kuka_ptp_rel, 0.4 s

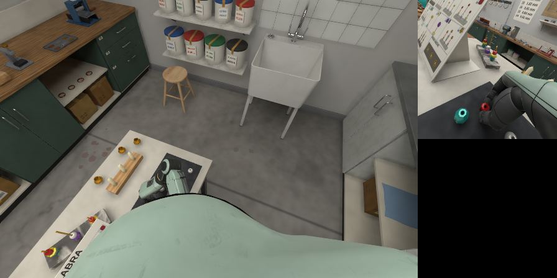R joints -2 3 84 40 -91 -72, 423 153 21, -25 6 -97, 21 98 1, 8, tips 20 36 148, 22 74 150, 8 53 82, -13 49 73. Torso joints 841. Base. Camera 98 -23 953, 53 -18 -83, -32 -95 0

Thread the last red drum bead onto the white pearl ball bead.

PTP_REL {A1 -0.50, A2 -0.30, A3 3.70, A4 0.07, A5 -2.43, A6 2.36}
GRIP(0.0)
SET_middle({middle_x 0.1, middle_y 0.2, middle_z -1.2})
